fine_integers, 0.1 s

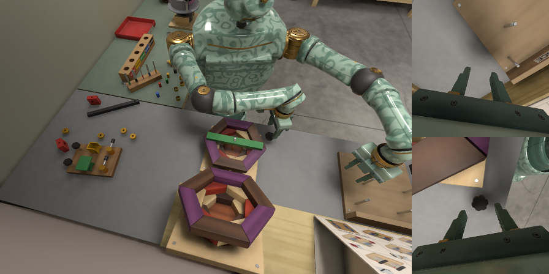R 416 140 78, 0 0 -100, -100 -7 0, 58. L 643 354 145, 0 0 -100, 93 37 0, 41. Base. Camera 852 -160 790, -50 2 -87, 4 100 -1
41609,14027,7834,-22944,21460,104,5758,64341,35424,14543,17638,25949,-36,4107,0,0,0

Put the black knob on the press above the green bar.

41671,14046,7277,-22940,21466,102,5758,64340,35411,14542,17639,25948,-38,4107,-8,7,1
